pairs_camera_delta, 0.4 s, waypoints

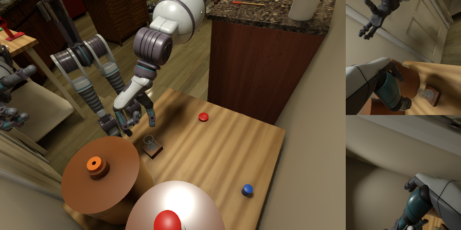R -372 -60 431, 94 -30 -17, 18 84 -52, 119, tips 21 -14 152, 30 130 154, 6 130 155. L -108 38 573, 26 84 47, 91 -38 18, 37, tips 22 -19 153, 22 -98 155, 9 -54 93. Base. Camera 628, -11 -63 -77

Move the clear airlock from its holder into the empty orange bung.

R: position x=+1 y=+1 z=+0 rotation rx=-0.3 ry=+0.2 rz=-0.1 thumb thumb_x=+0 thumb_y=+0 thumb_z=+0 index index_x=+0 index_y=+0 index_z=+0 | L: position x=+10 y=+28 z=+46 rotation rx=+0.1 ry=+0.3 rz=+0.2 grip=-1 thumb thumb_x=+0 thumb_y=+0 thumb_z=+0 index index_x=-1 index_y=+0 index_z=+0 middle middle_x=+0 middle_y=+0 middle_z=+0 | base forward=-1 left=+0 turn_left=+0.0
